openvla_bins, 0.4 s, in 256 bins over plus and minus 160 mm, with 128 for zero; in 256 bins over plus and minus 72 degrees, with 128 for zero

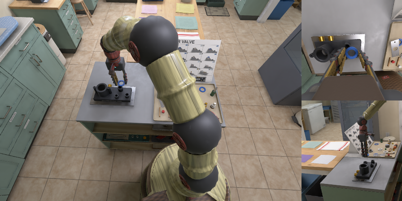R -187 -120 903, 1 52 86, 100 3 -3, 46. Camera 861, 0 -52 -86

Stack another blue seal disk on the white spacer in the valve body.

52 136 128 128 128 128 81
